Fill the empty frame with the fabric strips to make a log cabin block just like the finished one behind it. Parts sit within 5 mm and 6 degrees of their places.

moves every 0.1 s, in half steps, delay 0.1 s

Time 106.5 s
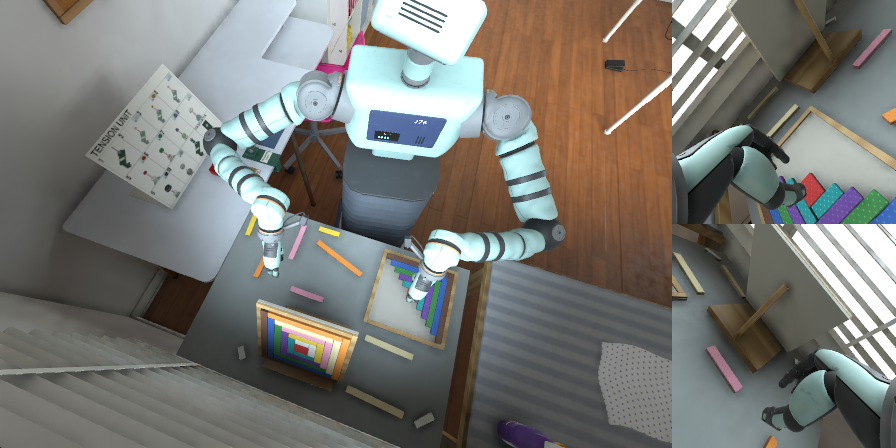C566 R457707305500600501483501401018t512518605i512561606m506536562e415676388 L549715290507598518536480591019t513483604i513439605m505463563e625681317

B497499449
B497499443
B496499437
B496498431
B496498427
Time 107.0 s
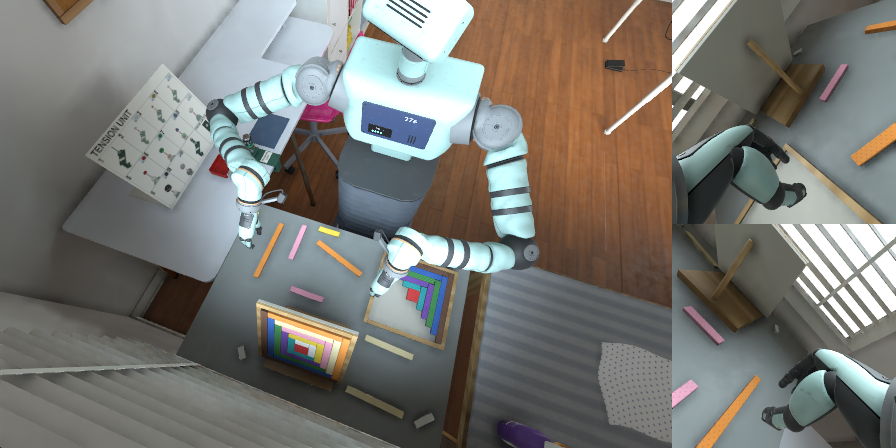C566 R437707328500600501462501407018t512518605i512561606m506536562e413676420 L524715294511598516554480582019t513483604i513439605m505463563e602681304

B496499424
B496499422
B496498419
B495498418
B495498418
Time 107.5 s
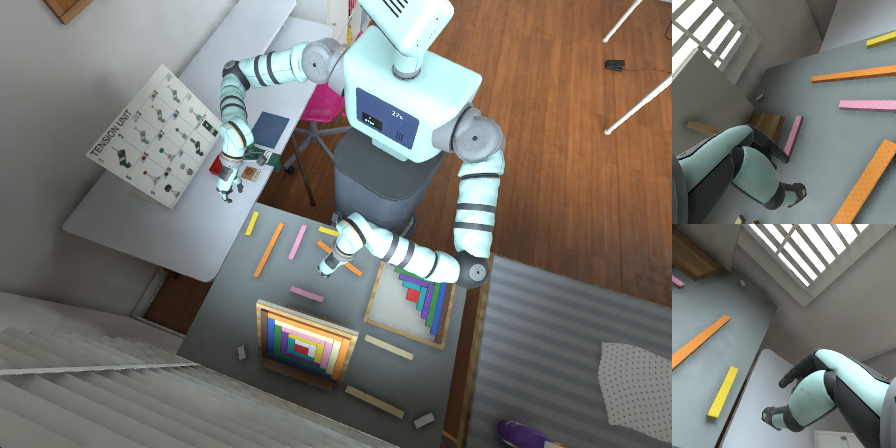C566 R417707366500600501437501423018t512518605i512561606m506536562e422676461 L491715308516598512576480562019t513483604i513439605m505463563e568681294

B495498420
B496499421
B496499423
B496499428
B496498432
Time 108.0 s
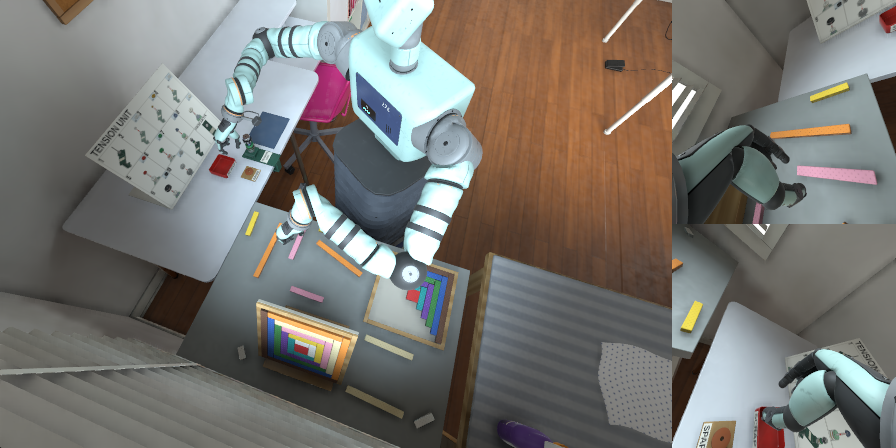C566 R410707409501600500417501445018t512518605i512561606m506536562e443676497 L463715332519598507591480536019t513483604i513439605m505463563e533681295

B496498437
B497499443
B497499449
B498499456
B498499464
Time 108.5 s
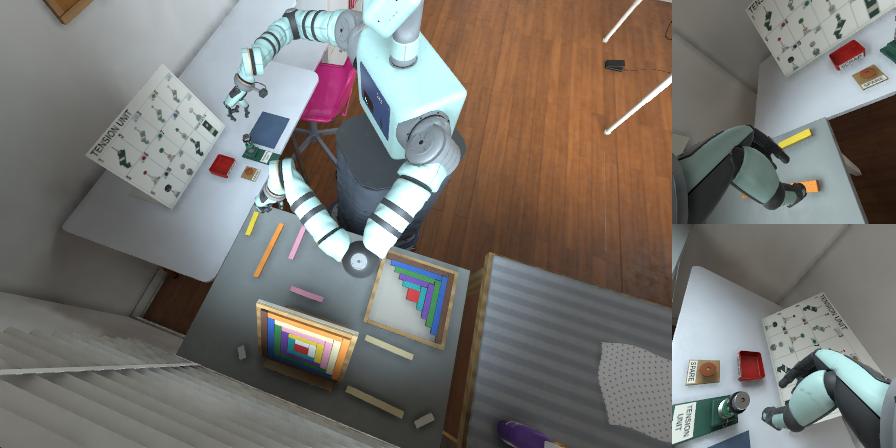C566 R413707441501600500406501465018t512518605i512561606m506536562e464676519 L448715354520598503597480515019t513483604i513439605m505463563e510681302

B498500471
B499500479
B500500488
hold
hold
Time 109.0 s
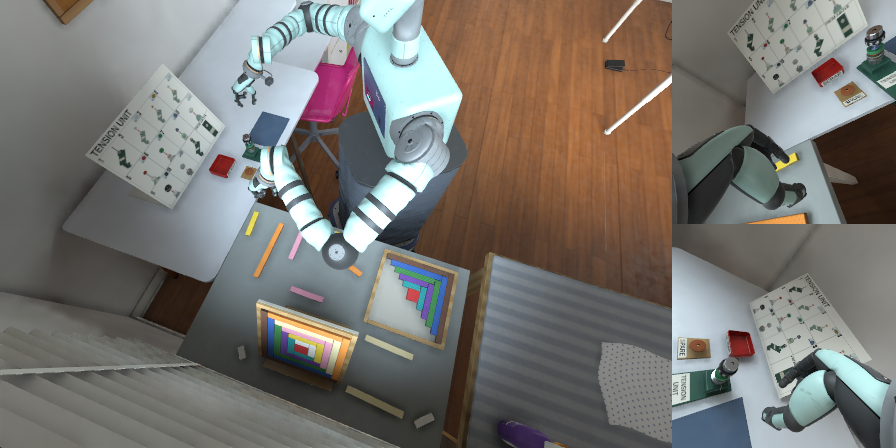C566 R416707452501600500404501473018t512518605i512561606m506536562e471676525 L443715363520598501598480507019t513483604i513439605m505463563e502681305

hold
hold
hold
L500498473494500502500
L497498442488498502500
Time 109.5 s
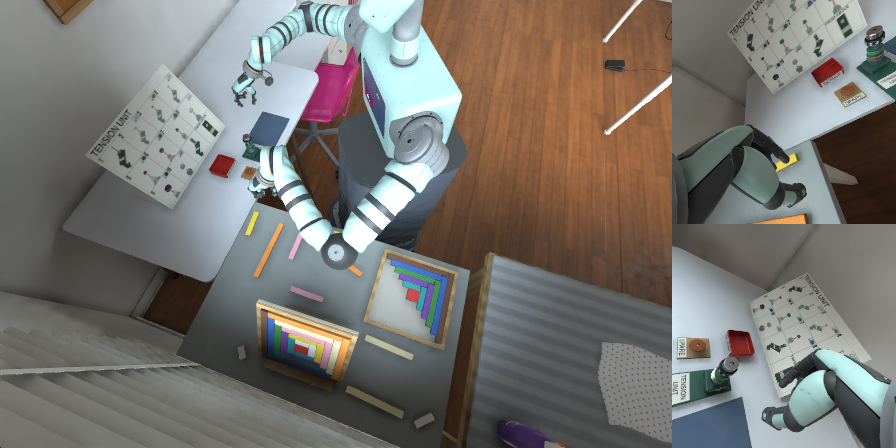C566 R416707452501600500404501472018t512518605i512561606m506536562e471676524 L443715360519598499598481508019t513483604i513439605m505463563e503680304

L495500416484496503500
L495502395480496504500
L493502381476496503500
L491504377473494502500
L491504375473494502500
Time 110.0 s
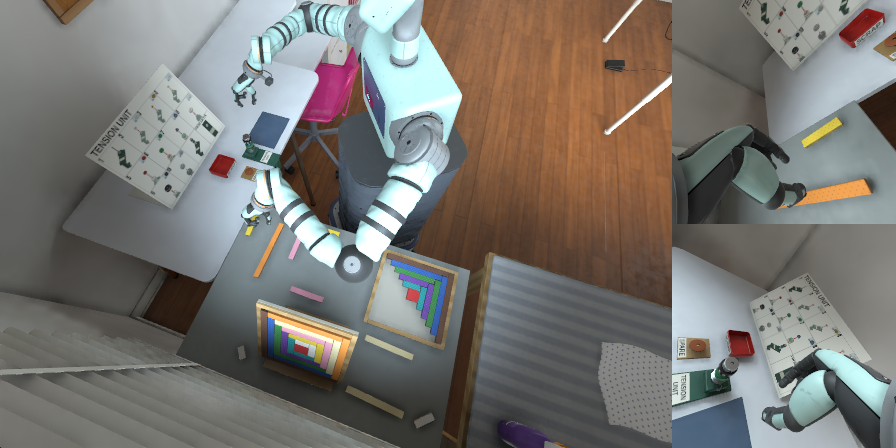C566 R416707452501600500404501472018t512518605i512561606m506536562e471676524 L441716331517597481598485515019t513483604i513439605m505463563e513676295

L491506375473494502500
L491506375473492502500
L490508373473492502500
L491512375473494502500
L491514377473494502500
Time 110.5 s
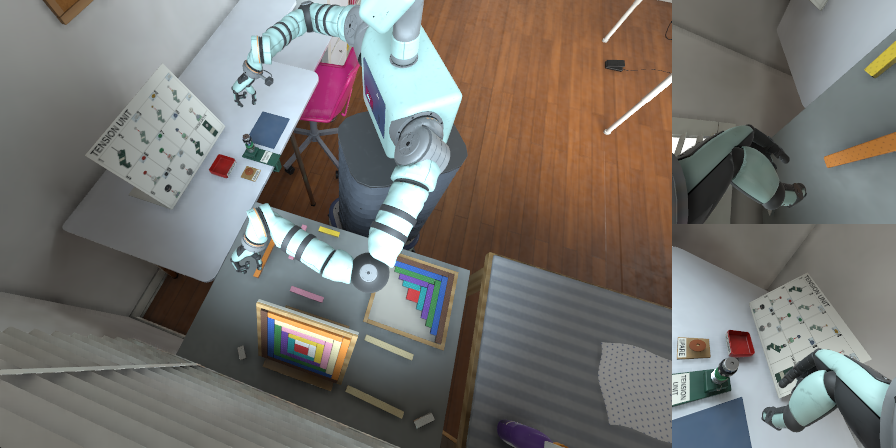C566 R416707452501600500404501472018t512518605i512561606m506536562e471676524 L437719296518590460597491524019t513483604i513439605m505463563e520673289

L491514375473492500500
L491518377473492500500
L490524380473492500500
L489528382475492499500
L492532398477494499500
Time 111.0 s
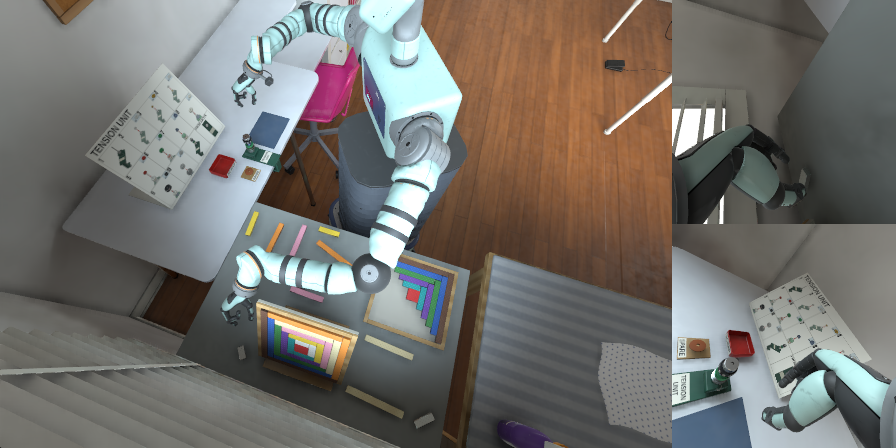C566 R416707452501600500404501472018t512518605i512561606m506536562e471676524 L435725261524577441594497533019t513483604i513439605m505463563e519674290

L492536421481496500500
L495534449488496502500
L498528473492498502500
L499518490496500501500
L500506500
